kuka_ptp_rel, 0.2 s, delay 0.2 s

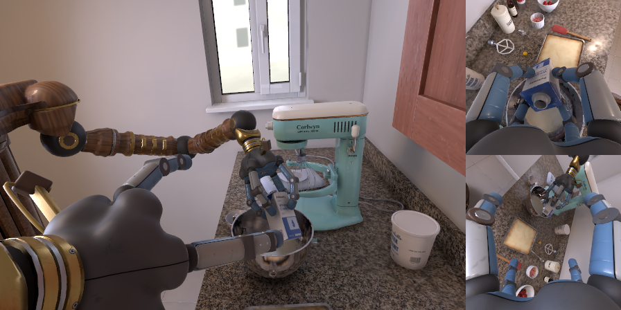R joints 59 67 -43 107 111 -93 48, 642 -253 1356, 18 81 -56, 98 -9 18, 195, tips 0 -110 179, 109 0 179, 0 109 179, -109 0 179. L joints 51 66 -68 107 -97 70 -65, 762 103 1167, 34 -65 -68, -48 -74 47, 53, tips 0 36 178, 36 0 178, 0 -36 178, -36 -2 177. Torso joints 383. Camera 753 -508 1586, -15 91 -38, 99 12 -10

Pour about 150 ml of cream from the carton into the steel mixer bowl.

R: PTP_REL {A1 -0.02, A2 0.00, A3 -0.02, A4 -0.05, A5 -0.02, A6 0.00, A7 -0.03}
L: PTP_REL {A1 0.90, A2 -3.04, A3 0.57, A4 -0.12, A5 1.37, A6 -2.49, A7 -2.82}
L: GRIP(38.0)
L: SET_thumb({thumb_x 0.0, thumb_y -1.0, thumb_z -0.6})
